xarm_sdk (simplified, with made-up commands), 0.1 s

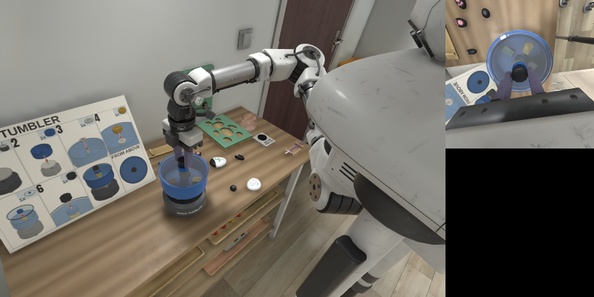R 558 239 192, 0 0 -100, -94 -35 0, 32. Base. Camera 59 410 671, 66 -40 -63, -46 -89 8
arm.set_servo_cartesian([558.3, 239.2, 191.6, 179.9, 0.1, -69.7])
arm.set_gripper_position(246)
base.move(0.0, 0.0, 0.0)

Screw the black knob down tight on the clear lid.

arm.set_servo_cartesian([559.7, 239.1, 189.1, 179.9, 0.1, -69.5])
arm.set_gripper_position(0)
